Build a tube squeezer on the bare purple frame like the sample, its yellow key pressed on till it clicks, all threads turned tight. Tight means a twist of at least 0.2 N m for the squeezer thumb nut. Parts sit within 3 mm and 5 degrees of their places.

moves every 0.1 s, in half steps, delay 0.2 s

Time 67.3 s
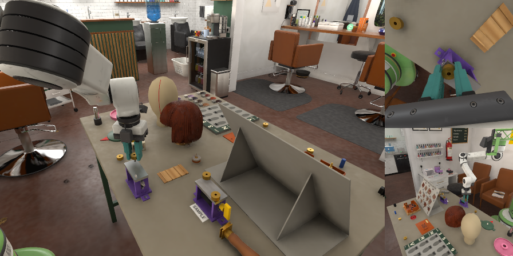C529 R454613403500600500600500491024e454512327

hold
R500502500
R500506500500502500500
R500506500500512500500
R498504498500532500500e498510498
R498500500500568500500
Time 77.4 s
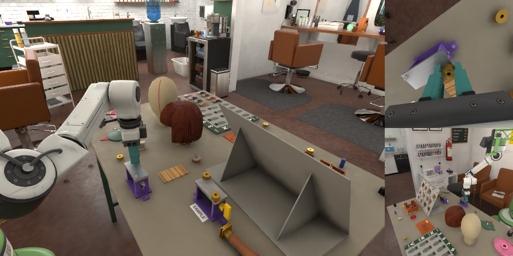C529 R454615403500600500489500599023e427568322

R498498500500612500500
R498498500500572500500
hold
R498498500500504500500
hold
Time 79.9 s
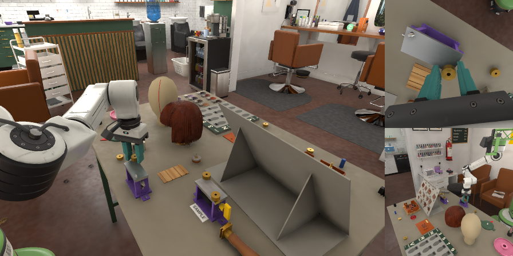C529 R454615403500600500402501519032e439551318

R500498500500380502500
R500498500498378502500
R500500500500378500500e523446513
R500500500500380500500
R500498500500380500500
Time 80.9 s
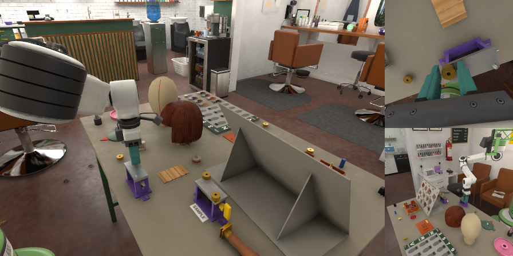C529 R454615403500600500546500411032e452523323

R500500500500386500500
R500500500500428500500
R498500500500474500500
hold
hold
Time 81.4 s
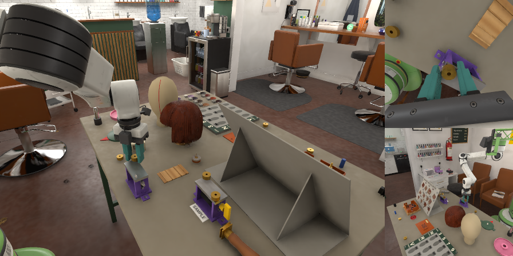C529 R454615403500600500598500479032e454513328

R500500500500500500468
hold
hold
hold
hold
hold
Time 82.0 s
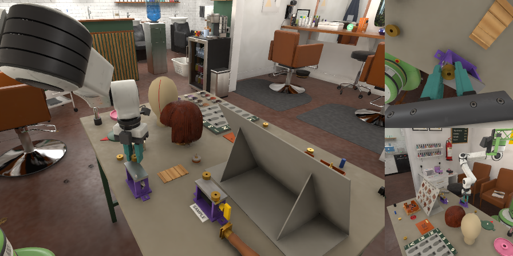C529 R454615403500600500598500479025e454513328

R500498500500508500500
R500498500500550500500
R500498500500596500500
R500498500500618500500e492538483
R500498500500620498500
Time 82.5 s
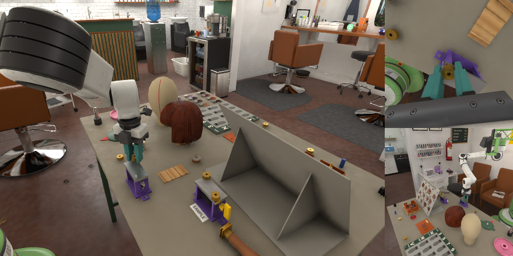C529 R454615403500600500594500465024e454515327

R500498500500620498500
R500498500500622498500e486544480
R500498500500622498500
R500498500500622498500
R500498500500622498500e481548486
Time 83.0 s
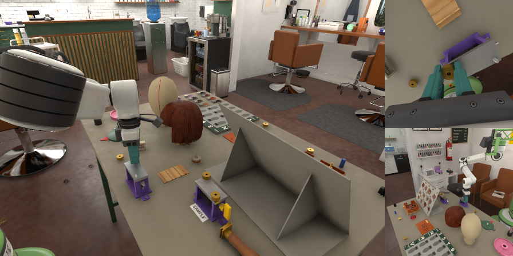C529 R454615403500600500511500401024e451526322

R500498500500620498500
R500498500502620498500
R500498500502622498500e475552489
R500498500500622498500
R498498500500622500500
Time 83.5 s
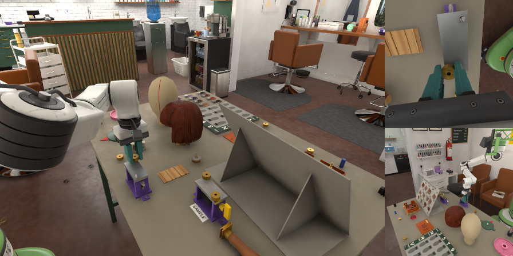C529 R454615403500600500415500447024e445540319

R498498500500622498500e466556498
R498498500500620498500
R498498500500620498500
R498498500500622498500e461556510
R498498500500622498500
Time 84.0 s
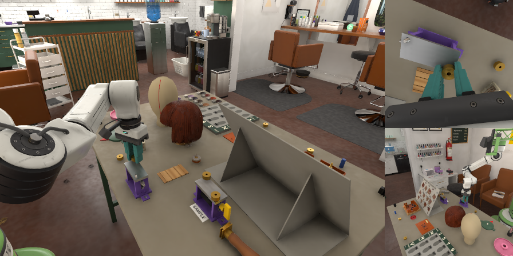C529 R454615403500600500410500544024e437555319

R498498500500620498500
R498498500502620498500e455554521
R498498500502622498500
R498498500500622500500e452550531
R498498500500612500500
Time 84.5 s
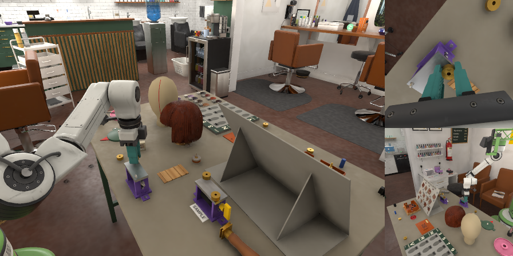C529 R454615403500600500512500599024e425570323

R498498500500570500500
R498498500500526500500
hold
hold
R498498500500498500510
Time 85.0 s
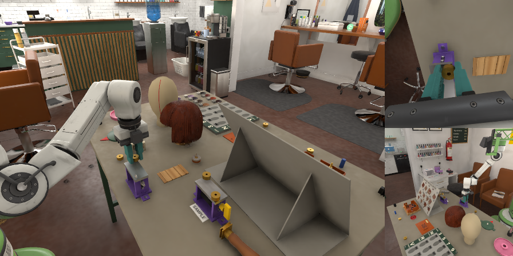C529 R454615403500600499578500563023e416579330

R498498500500498500509
hold
hold
hold
hold
R500498502500492500500
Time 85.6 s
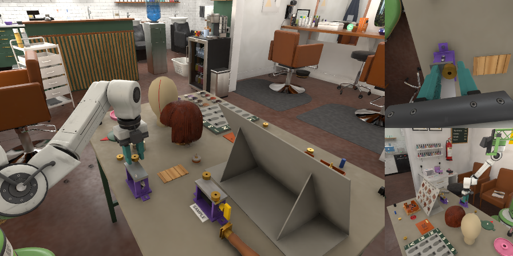C529 R454615402500600499578500563033e416579330

R500498502500450500500e522478480
R500498500500404500500
R500500498500382500500e548452463
R498500500500380500500
R500498500500380502500e549444471
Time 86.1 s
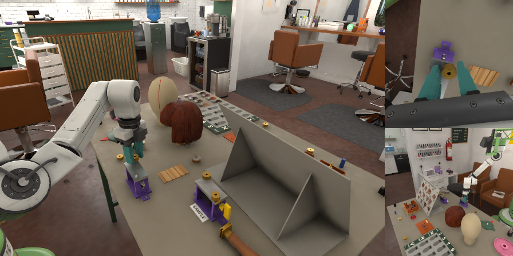C529 R454615403500600499540500592032e420575326

R500498500500380502500
R500500500500378502500e546438481
R498500500500378502500
R500498500500380500500
R500498500500380500500e537442494
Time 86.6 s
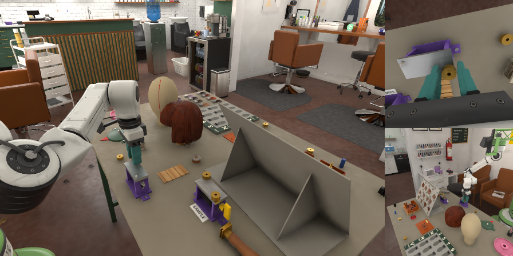C529 R454615403500600500444501583032e433560320

R500498500500378500500
R500498500500378502500
R500498502500380502500e530442505
R500500500500380500500
R500500498500378500500
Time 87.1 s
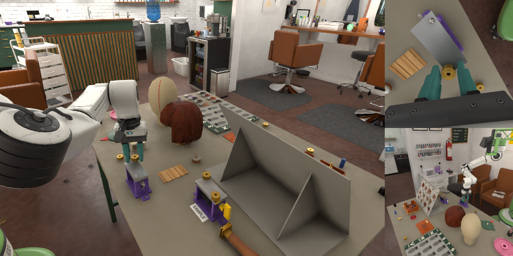C529 R454615403500600500401500486032e443545318

R500498500500378500500e523446511
R500498502500380500500
R500498500500380500500
R498500500500378502500e516452516
R500498500500378500500
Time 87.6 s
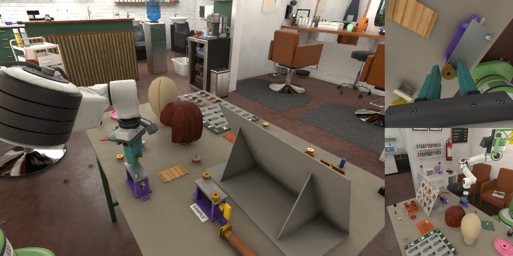C529 R454615403500600500480500402032e449531321

R500498500500378500500e514450520
R500498500500378500500
R500500500500380500500
R498500500500388500500
R500498500500428500500e506472519
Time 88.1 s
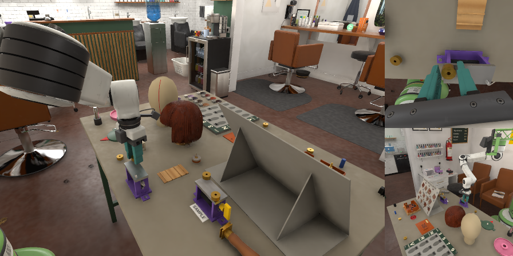C529 R454615403500600500573500432032e453518325

hold
R500500500500496500500
hold
R500500500500500500468
hold
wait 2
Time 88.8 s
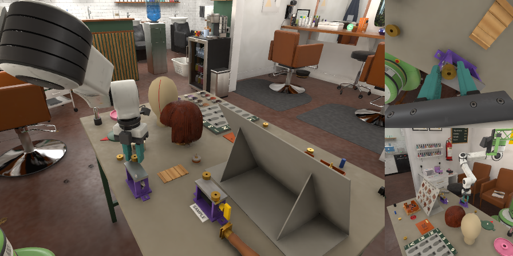C529 R454615403500600500598500479032e454512329

hold
hold
R500498500500510500500
R498498500500550500500
R498498500500594500500
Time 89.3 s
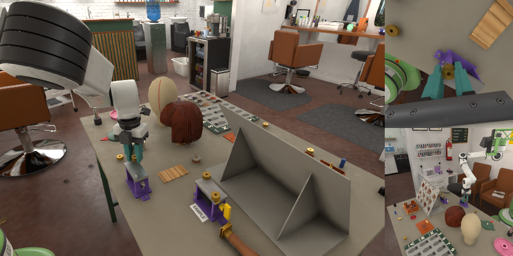C529 R454615403500600500598500479024e454512329

R500498500500616500500e491540477
R500498500500622500500
R500498500500622500500e488542481
R500498500500622500500
R500498500500622498500
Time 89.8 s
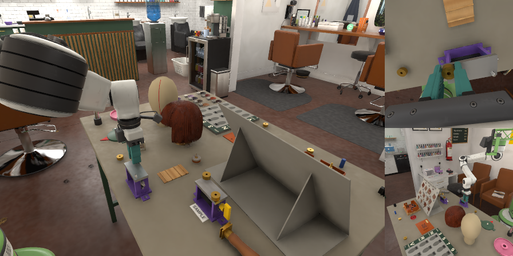C529 R454615403500600500543500410024e452521324

R500498500500622498500e484546484
R500498500500620498500
R500498500500620498500
R500498500500622498500e477550487
R500498500502622498500
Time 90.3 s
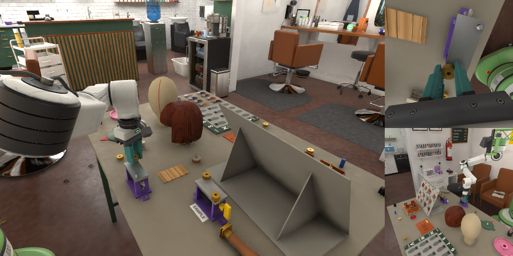C529 R454615403500600499438500422024e448534320

R500498498502622498500
R500498498500622498500e470554495
R498498498500620500500
R498498500500620500500e468554502
R498498500500622498500
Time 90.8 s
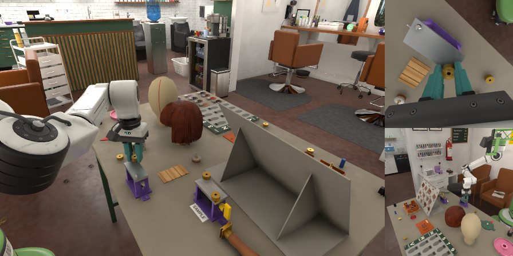C529 R454615403500600500403500523024e441549318

R498498500500622498500e461556510
R498498500500620500500
R498498500500620500500e456556517
R498498500500622500500
R498498500500622498500e453554525
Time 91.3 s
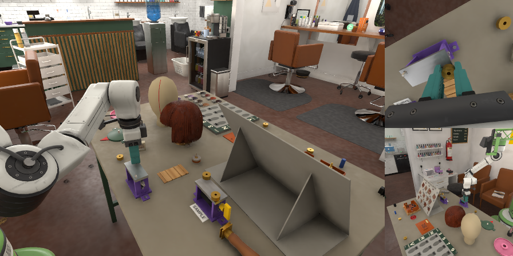C529 R454615403500600500467500594024e431564321

R498498500500620498500
R498498500500612500500e454544531
R498498500500572500500
hold
hold
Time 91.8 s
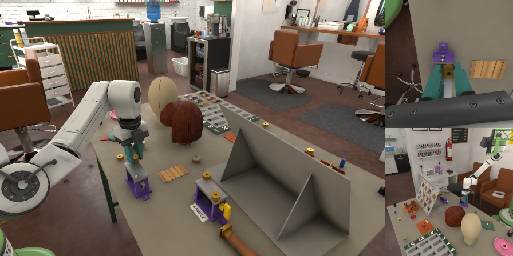C529 R454615403500600499574500567023e418578328

hold
R498498500500500500510
R498498500500500500509
hold
hold
hold
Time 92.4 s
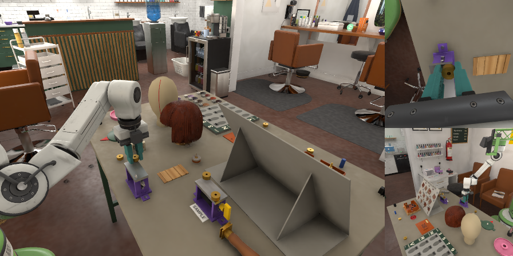C529 R454615403500600499578500562023e417579329

R500498502
R500498502500472500500
R500498500500424500500e531470475
R500500500500390500500
R500500500500380500500e550448465
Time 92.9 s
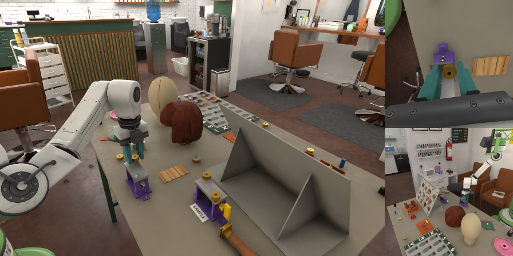C529 R454615403500600499573501569032e418578329

R498500500500380502500
R500498498500380502500e549442473
R500498500500378502500
R500498500500378500500e542440483
R498498502500380500500
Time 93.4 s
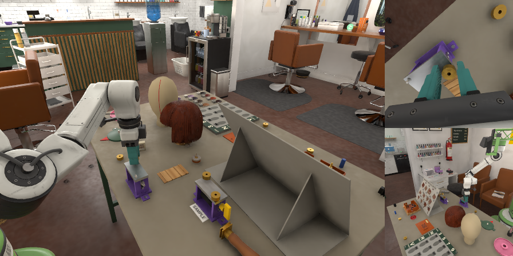C529 R454615403500600499475501597032e430565321

R500498500500380502500e537440492
R500500500500378502500
R500500500500378500500e532440498
R500498500500380500500
R500498500500380502500
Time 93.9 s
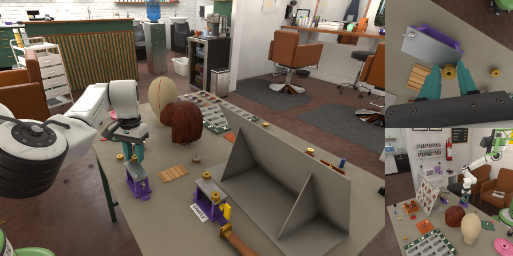C529 R454615403500600500402500519032e441549318

R500500500500378502500e525446507
R500500500500378500500
R500498500500380500500
R500498500500380500500e519448512
R500498500500378500500
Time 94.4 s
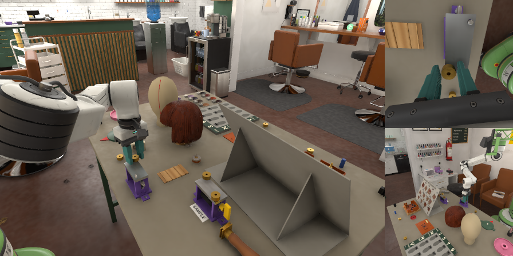C529 R454615403500600500432500427032e448534320

R500498500500378500500
R498500500500378500500e514452518
R500498500500380500500
R500498500500380500500
R500498500498378502500
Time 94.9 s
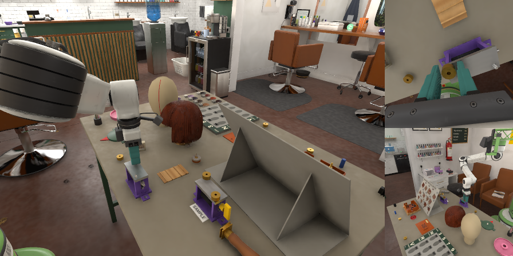C529 R454615403500600500546500411032e452521324

R500500500498404500500e508464523
R500498500500454500500
hold
hold
R500500502500500500500
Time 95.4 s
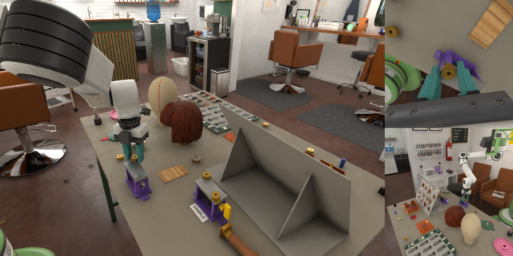C529 R454615403500600499598499479032e454512329

hold
hold
R500498500500500500468
hold
hold
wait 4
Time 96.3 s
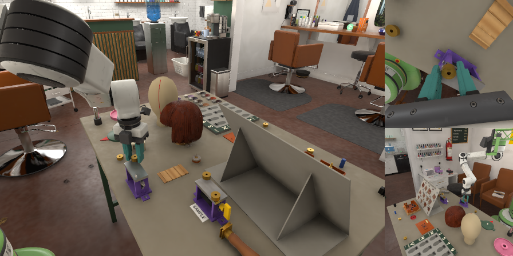C529 R454615403500600500598500479031e454512329

hold
R498500500500524500500
R498500500500568500500
R500500500500598500500
R500500500500608500500e492536481
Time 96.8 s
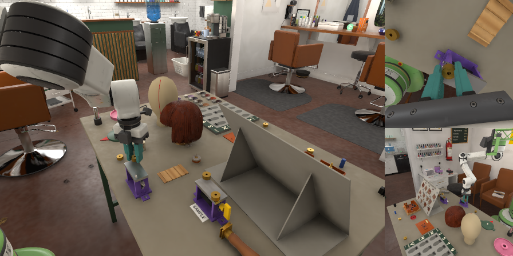C529 R454615403500600499594500466024e454512329

R500500500500608498500
R500500500500610498500
R500500500500610498500
R500500500500610498500e488538485
R500500500500610498500
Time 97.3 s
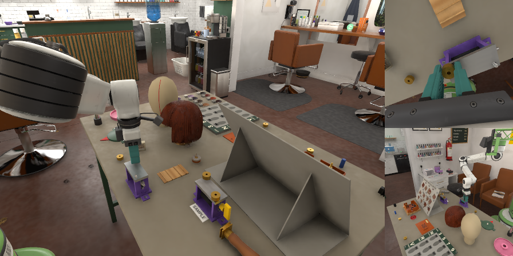C529 R454615403500600499533500405024e452523324

R500500500500610498500
R500500500502608498500
R500500500502608498500e481544488
R500500500500610498500
R500500500500610500500
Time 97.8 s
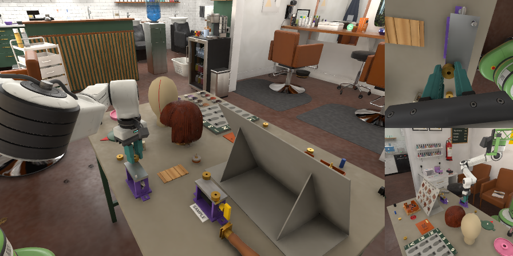C529 R454615403500600500430500429024e447535320

R500500500502610498500e475550493
R500500500500610498500
R500500500500610498500
R498500500500610500500e470550501
R498500500502612500500
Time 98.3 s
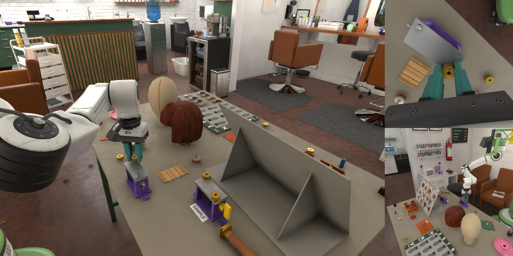C529 R454615403500600499402500521024e441548318

R500500500500612500500
R500500500500588500500
R500500500500544500500
hold
hold
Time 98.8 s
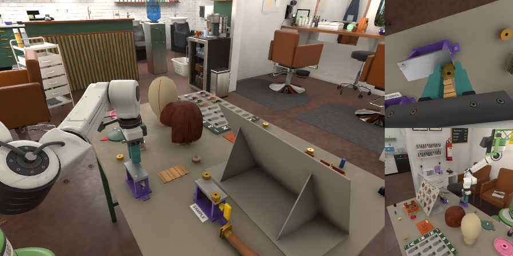C529 R454615403500600500454500589024e433561320

R500500500500502500513
hold
hold
hold
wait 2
R498498500e504494498
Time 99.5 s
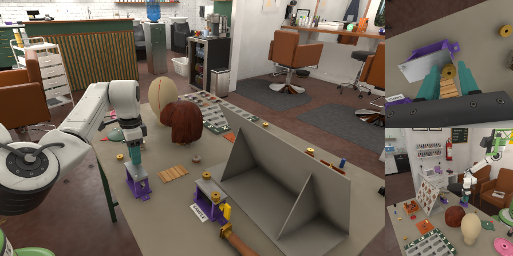C529 R454615403500600500456500590037e432562320

R498490500500490500500
R498480502500480500500
R493474509500464500500
R486472517500450500500
R472478531500434500500e530464519
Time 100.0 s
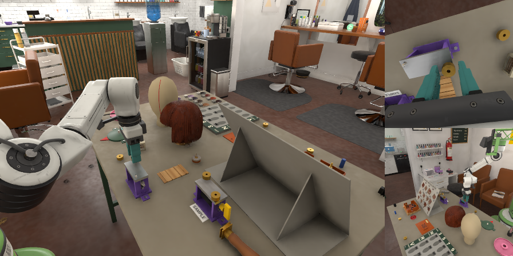C529 R453612403500600500447500585037e434560320

R459486546500420500500e532464534
R449494559500410500500e533466550
R443498564500404500500e530468560
R440500566500400500500e527468567
R440504566500402502500e522468571
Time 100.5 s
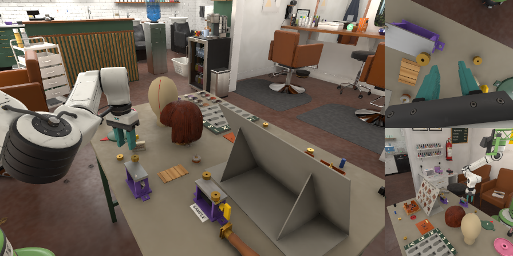C529 R445608412500600500408500539037e441551327

R451514557500408500500
R463528544500418500500
R477544526500434500500
R489552513500450500500
R496546504502466500500
